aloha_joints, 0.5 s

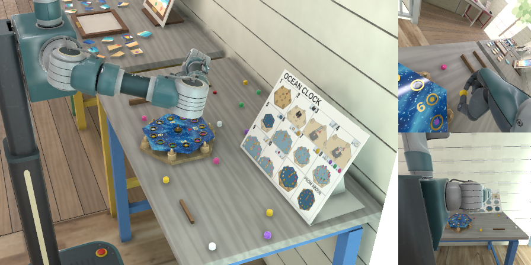R joints 76 29 -92 96 107 -59 -58, 446 58 62, 2 0 -100, -42 91 0, 6, tips 18 32 107, 18 60 108, 7 45 63, -10 43 56, -22 42 51. Torso joints 738. Base. Camera -107 -1538 1049, 32 77 -55, 93 -38 0
[1.332, 0.511, -1.607, 1.670, 1.870, -1.029, -1.018, 0.06, 0.018, 0.032, 0.107, 0.018, 0.060, 0.108, 0.007, 0.045, 0.063, -0.010, 0.043, 0.056, -0.022, 0.042, 0.051, 0.738, 0.000, 0.000, 0.000]

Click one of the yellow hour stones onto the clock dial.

[1.311, 0.637, -1.614, 1.754, 1.939, -1.165, -1.285, 0.00, 0.018, 0.039, 0.103, 0.020, 0.050, 0.102, 0.007, 0.045, 0.063, -0.011, 0.043, 0.055, -0.021, 0.042, 0.051, 0.739, 0.000, 0.000, 0.000]
